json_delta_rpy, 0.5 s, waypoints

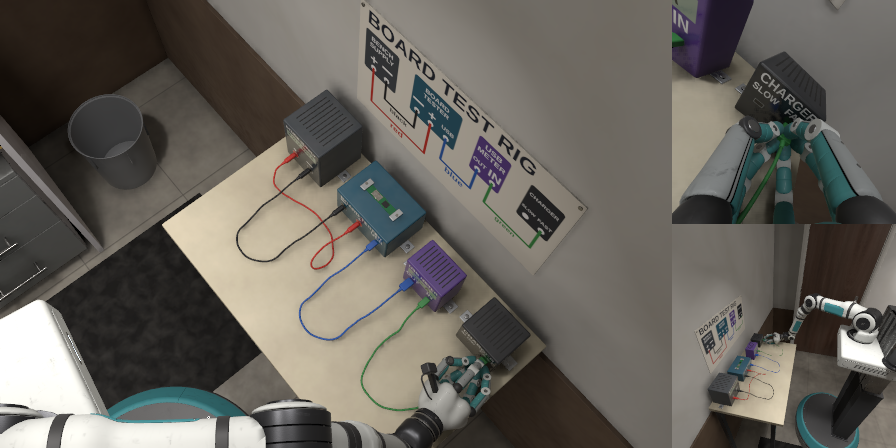R 741 -192 41, 92 24 -31, 16 -95 -26, 9, tips 0 -14 146, 11 -3 145, 7 12 147, -6 8 145, -9 -2 145. Base. Camera 384 -274 1369, 20 33 -92, 85 -53 -1

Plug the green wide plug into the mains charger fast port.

{"arm": {"position": {"x": -4.0, "y": -0.3, "z": 1.0}, "rotation": {"roll": -0.5, "pitch": 1.5, "yaw": -0.8}, "grip": 0.18, "thumb": {"thumb_x": 0.0, "thumb_y": -10.0, "thumb_z": 0.4}, "index": {"index_x": 11.7, "index_y": -4.7, "index_z": 1.5}, "middle": {"middle_x": 7.3, "middle_y": 7.8, "middle_z": -0.6}, "ring": {"ring_x": -8.0, "ring_y": 11.4, "ring_z": 1.5}, "little": {"little_x": -14.2, "little_y": -5.2, "little_z": 1.4}}, "base": {"forward": -0.6, "left": 0.1, "turn_left": 0.0}}
